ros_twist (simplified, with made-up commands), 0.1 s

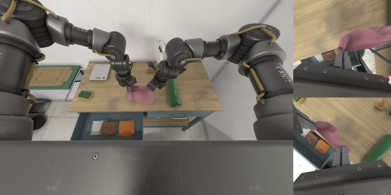R 484 -26 1089, 26 31 -91, 77 -63 1, 3. L 486 112 1069, 3 -2 -100, -52 -85 0, 3. Base. Head 0 59. Camera 118 0 1573, 52 0 -86, 0 -100 0

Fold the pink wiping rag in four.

right_twist: {linear: {x: 0.000, y: 0.001, z: -0.024}, angular: {x: 0.00, y: 0.00, z: 0.00}}
right_gripper: {position: 0.005}
left_twist: {linear: {x: 0.001, y: 0.000, z: -0.013}, angular: {x: 0.00, y: 0.00, z: 0.00}}
left_gripper: {position: 0.000}
cmd_vel: {linear: {x: 0.000, y: 0.000}, angular: {z: 0.00}}
head: {pan: 0.00, tilt: 0.00}
